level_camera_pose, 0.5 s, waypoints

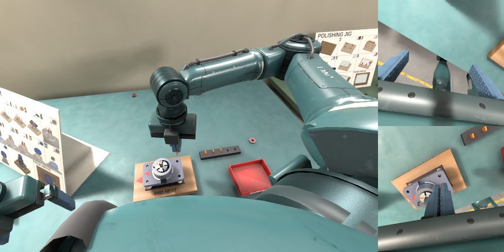R -37 382 259, 1 100 1, 100 -1 -7, 2. L -318 375 71, 0 100 -1, 87 0 50, 110. Base. Head -30 48. Camera 529, 0 74 67, 100 0 0
R491595315501600501600499493002 L421594268500600499587500550110 B500500500 E500500

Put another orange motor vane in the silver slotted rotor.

R480595310501600501599499487000
